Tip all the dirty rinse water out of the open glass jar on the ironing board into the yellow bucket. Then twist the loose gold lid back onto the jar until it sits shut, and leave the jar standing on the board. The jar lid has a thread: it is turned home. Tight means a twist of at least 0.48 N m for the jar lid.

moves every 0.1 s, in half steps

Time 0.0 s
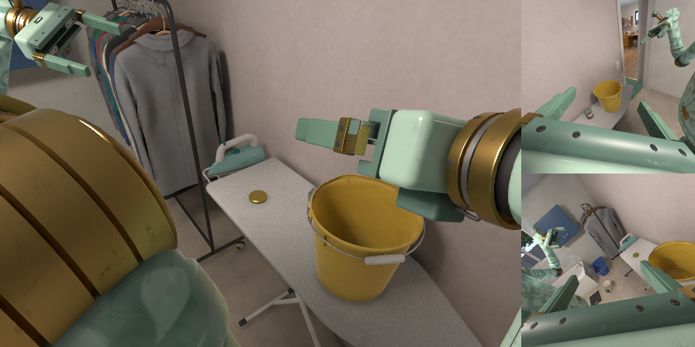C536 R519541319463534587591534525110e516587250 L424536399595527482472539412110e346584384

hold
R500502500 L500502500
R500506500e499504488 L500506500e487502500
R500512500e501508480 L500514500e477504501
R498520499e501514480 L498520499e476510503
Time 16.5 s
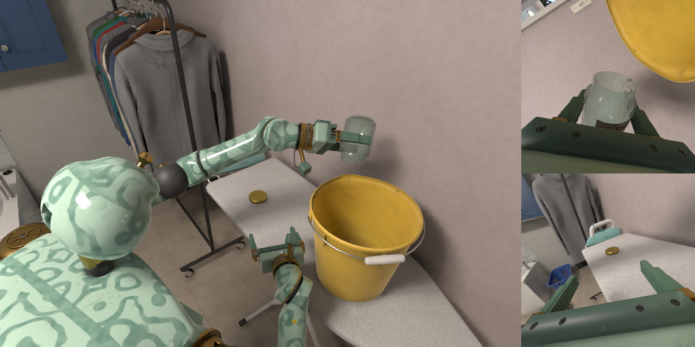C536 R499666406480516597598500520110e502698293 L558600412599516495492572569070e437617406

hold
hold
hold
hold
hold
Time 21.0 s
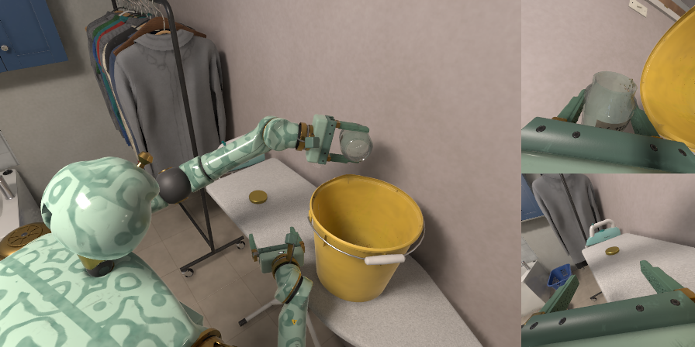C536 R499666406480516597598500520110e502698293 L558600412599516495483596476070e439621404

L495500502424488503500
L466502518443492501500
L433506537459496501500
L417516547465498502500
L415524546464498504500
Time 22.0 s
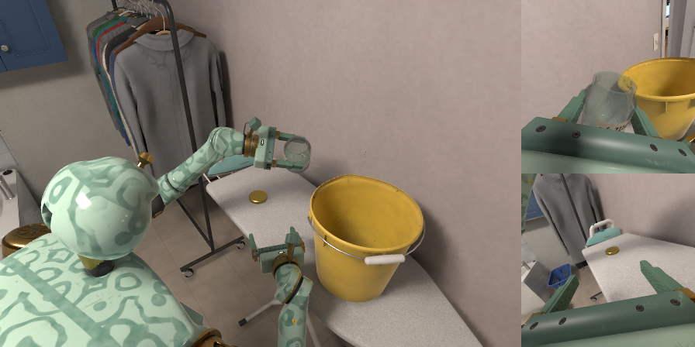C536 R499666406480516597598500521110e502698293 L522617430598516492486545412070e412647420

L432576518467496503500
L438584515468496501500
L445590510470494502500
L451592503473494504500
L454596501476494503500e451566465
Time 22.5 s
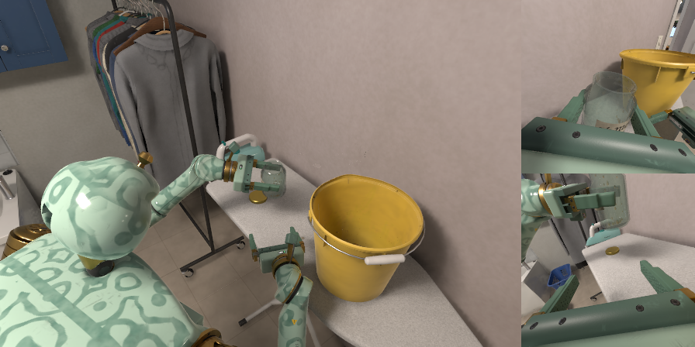C536 R499666406480516597598500520110e502698293 L507641433598516493490518402070e395666416

L462598500478494502500
L468598497479494500500
L473594495484496501500
L480588496488496501500
L488570496490498502500
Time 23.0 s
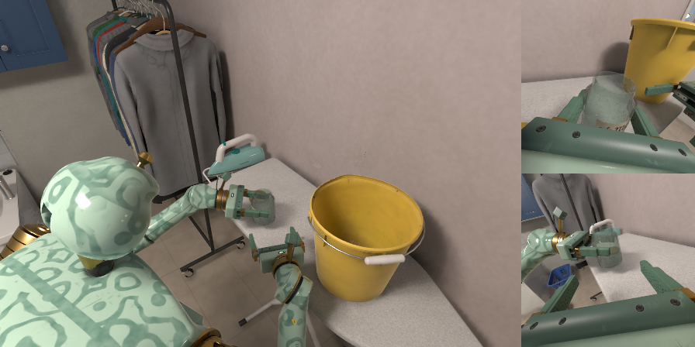C536 R499666406480516597598500520110e502698293 L499667433599516495495502400070e385681405

L493552496
L496534498
L498522499500500500540
L499512497
hold
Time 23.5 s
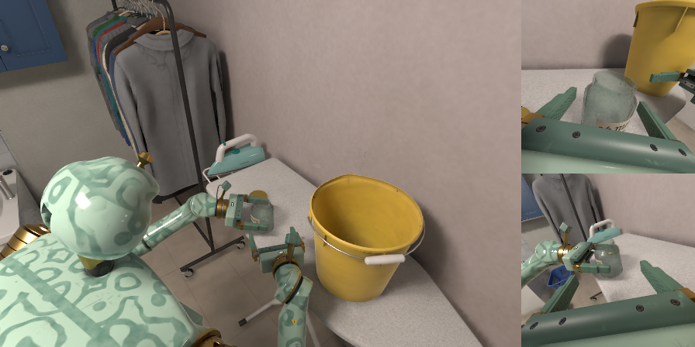C536 R499666406480516597598500520110e502698293 L499674432599516495495500400110e383684402

hold
L500498500
hold
hold
hold
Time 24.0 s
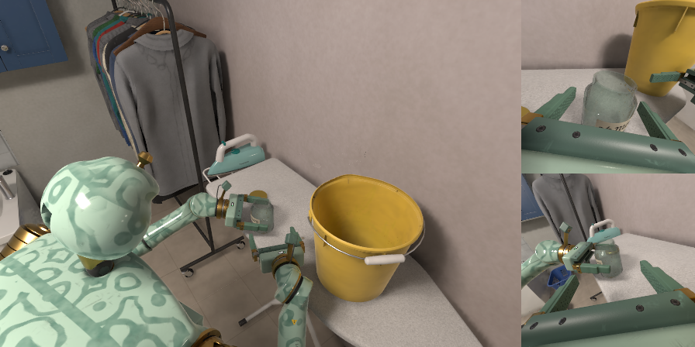C536 R499666406480516597598500520110e502698293 L499674432599516495495500400110e383684402

hold
hold
hold
hold
hold
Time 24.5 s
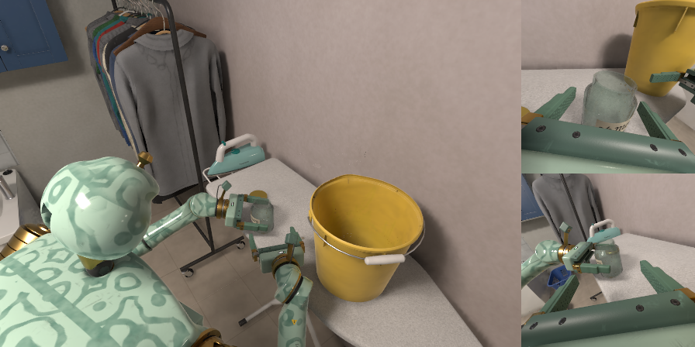C536 R499666406480516597598500520110e502698293 L499674432599516495495500400110e383684402

hold
hold
hold
hold
hold
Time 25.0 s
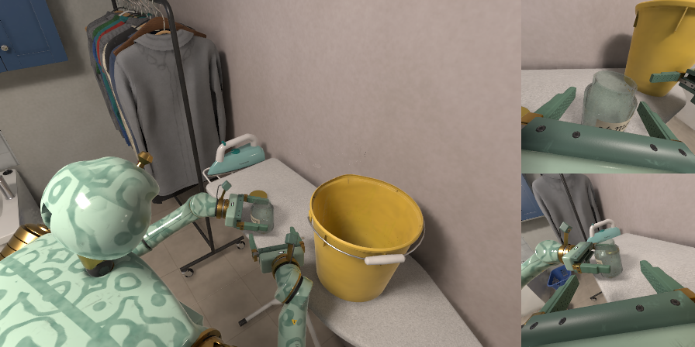C536 R499666406480516597598500520110e502698293 L499674432599516495495500400110e383684402

hold
hold
hold
hold
hold
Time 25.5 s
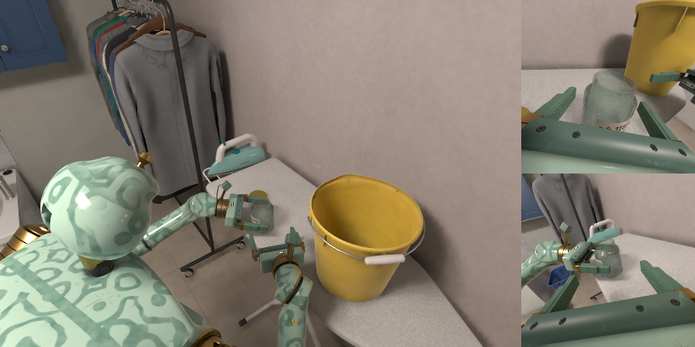C536 R499666406480516597598500520110e502698293 L499674432599516495495500400110e383684402

hold
hold
hold
hold
hold
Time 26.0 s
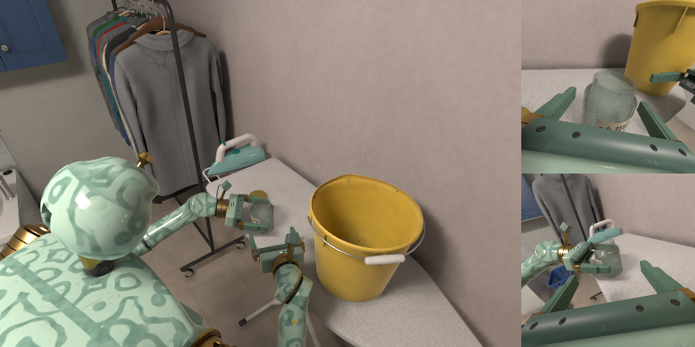C536 R499666406480516597598500520110e502698293 L499674432599516495495500400110e383684402

hold
hold
hold
hold
hold
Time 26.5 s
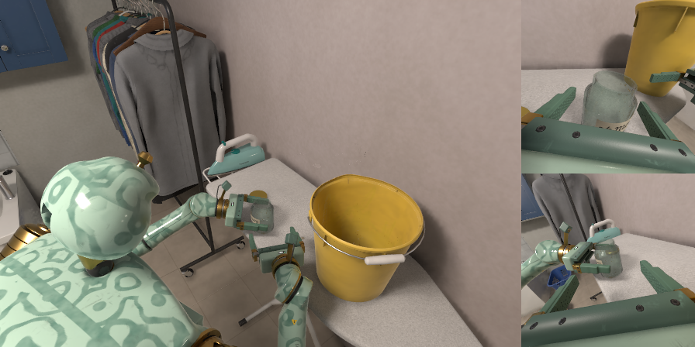C536 R499666406480516597598500520110e502698293 L499674432599516495495500400110e383684402

hold
hold
hold
hold
hold
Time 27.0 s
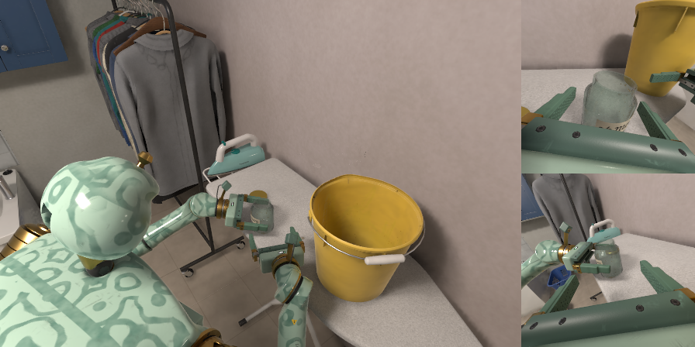C536 R499666406480516597598500520110e502698293 L499674432599516495495500400110e383684402

hold
L488496501
L475494500
L456490502e464506495
L439488504497498501500
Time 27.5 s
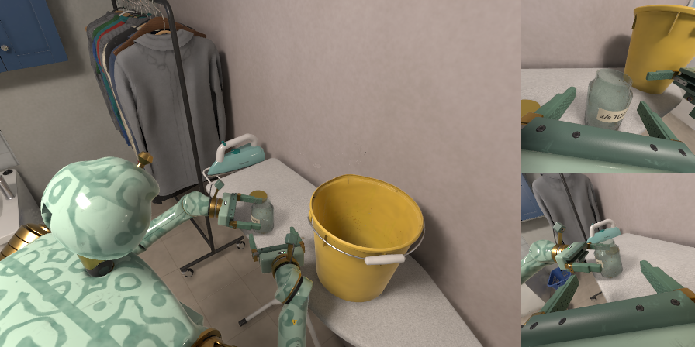C536 R499666406480516597598500520110e502698293 L492673433599516495495500400110e379684402

L426486515486494501500
L423486530470488505500
L438490544452480509500
L455496555436474514500
L471498555429468515500
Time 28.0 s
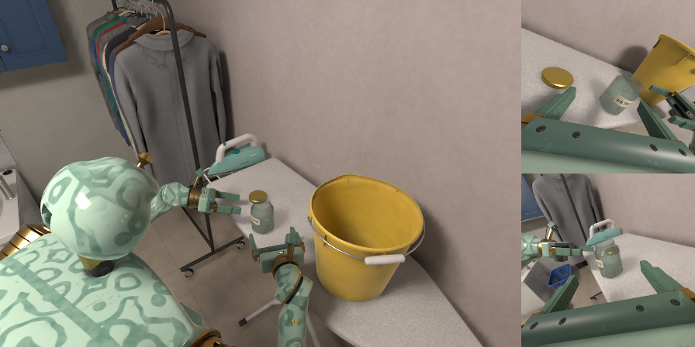C536 R499666406480516597598500520110e502698293 L475671444597524504514459410110e366682402

L479496552432464514500e511492513
L487494545432462514500e522492514
L494492542432462514500
L500490538434460513500
L506490532434458513500
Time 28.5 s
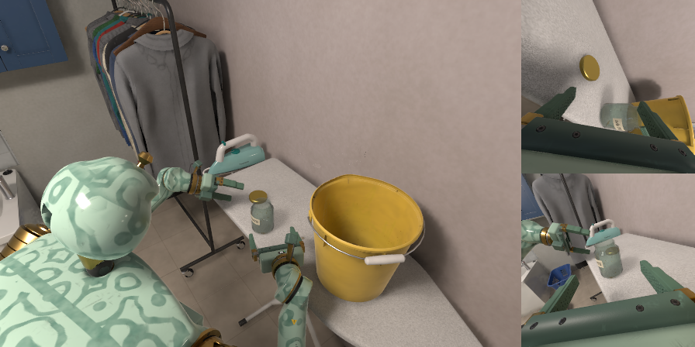C536 R499666406480516597598500520110e502698293 L473669456589543516546419463110e372679407

L508488527434456513500
L512488524436454514500
L516488522436454514500e535452541
L518488518437454512500e519434550
L516492517439452513500e514426550
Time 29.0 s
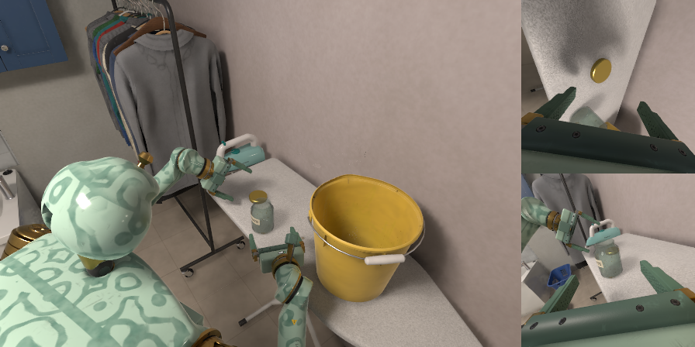C536 R499666406480516597598500520110e502698293 L477666462574564518556425536110e382667418

L516494517441450514500e522426543
L517494516442448512500e533434531
L515496515442448512500e541440521
L512500515442448512500e543442518
L509506516443448513500e545448510
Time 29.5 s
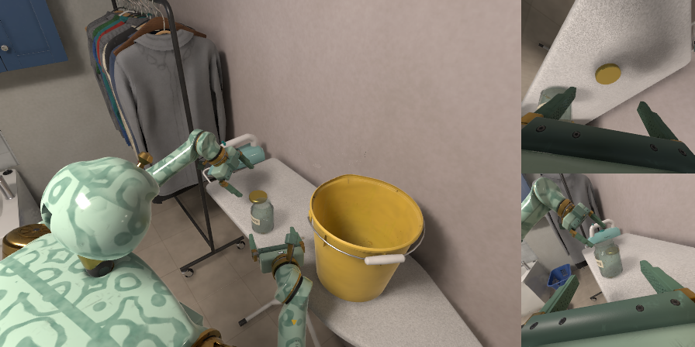C536 R499666406480516597598500520110e502698293 L482667467558581509530469590110e391649426

L505508516451452512500
L501508516460458511500
L498508512471468507500
L498508508481480506500e512480502
L498504504492490503500e503484504
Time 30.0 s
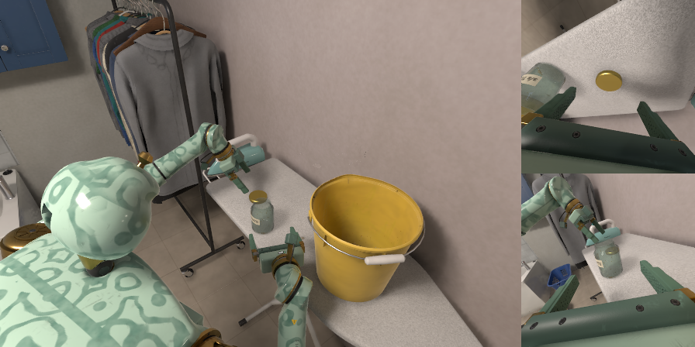C536 R499666406480516597598500520110e502698293 L482669470550587499502500600110e400641427

hold
hold
hold
hold
hold
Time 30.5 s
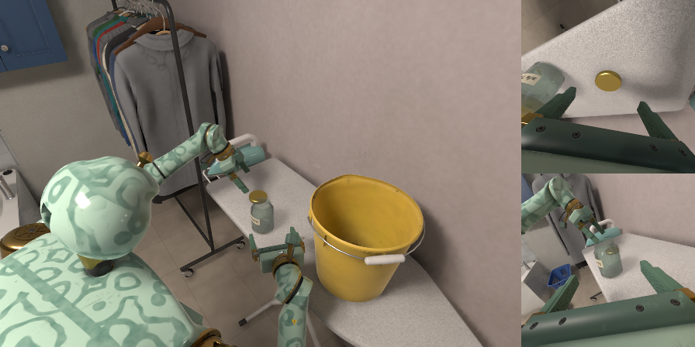C536 R499666406480516597598500520110e502698293 L482669470550587500501500600110e400640427

hold
hold
hold
hold
hold
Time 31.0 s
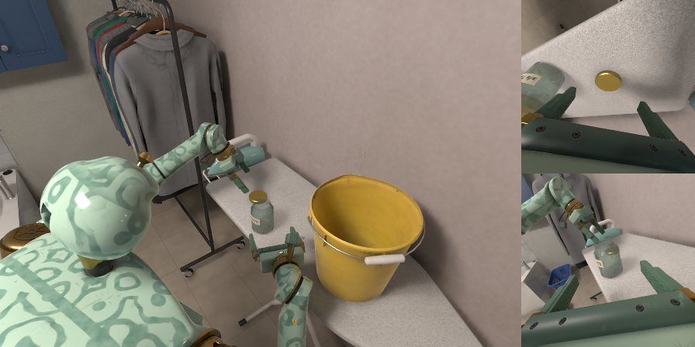C536 R499666406480516597598500520110e502698293 L482669470550587500501500600110e400640427

hold
hold
hold
hold
hold
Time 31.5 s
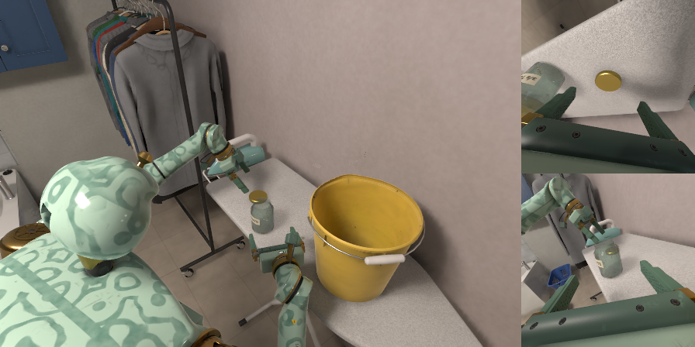C536 R499666406480516597598500520110e502698293 L482669470550587500501500600110e400640427

hold
hold
hold
hold
hold
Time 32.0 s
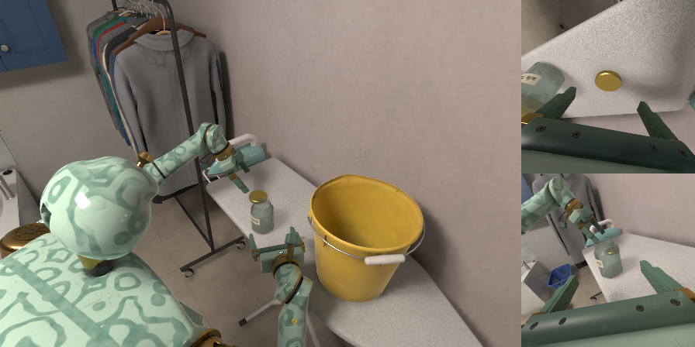C536 R499666406480516597598500520110e502698293 L482669470550587500501500600110e400640427

hold
hold
hold
hold
hold
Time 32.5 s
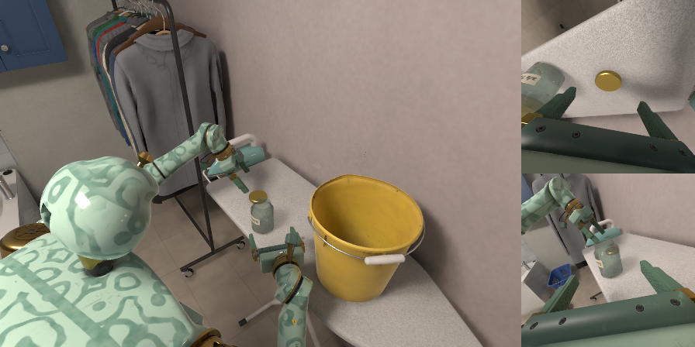C536 R499666406480516597598500520110e502698293 L482669470550587500501500600110e400640427

hold
hold
hold
hold
hold
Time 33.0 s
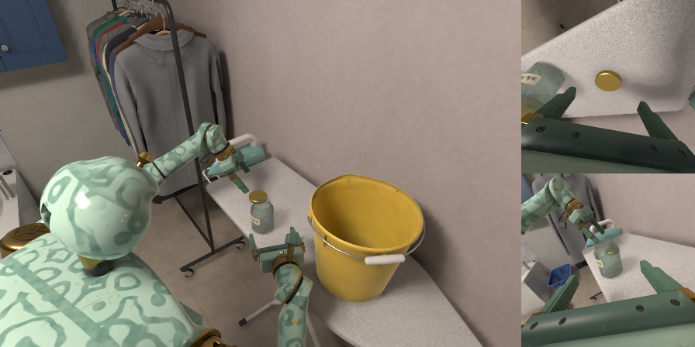C536 R499666406480516597598500520110e502698293 L482669470550587500501500600110e400640427

hold
hold
hold
hold
hold
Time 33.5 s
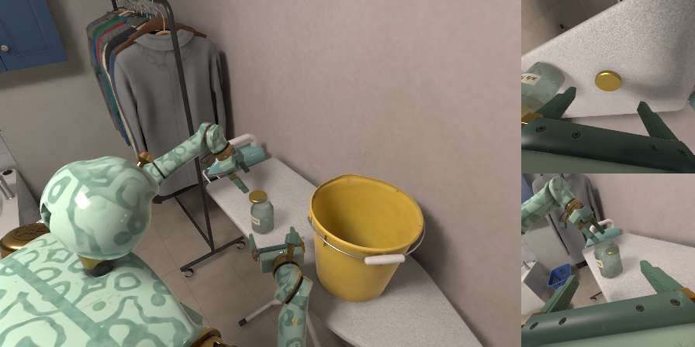C536 R499666406480516597598500520110e502698293 L482669470550587500501500600110e400640427

hold
hold
hold
hold
hold
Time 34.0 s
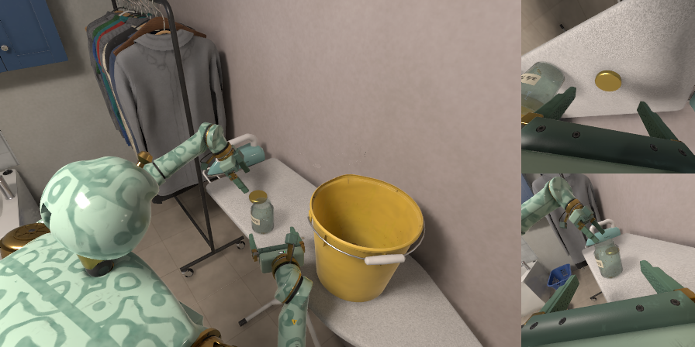C536 R499666406480516597598500520110e502698293 L482669470550587500501500600110e400640427

hold
hold
hold
hold
hold
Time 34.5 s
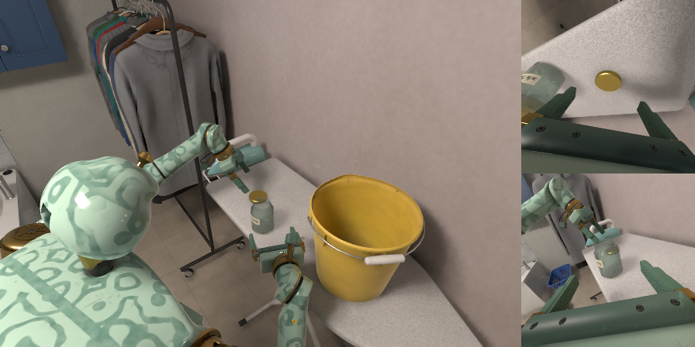C536 R499666406480516597598500520110e502698293 L482669470550587500501500600110e400640427

R498502508 L503504499
R494504520 L505512498
R491508534 L512522499
R488514548e485502542 L515530501
R485516562e481500553 L519538499
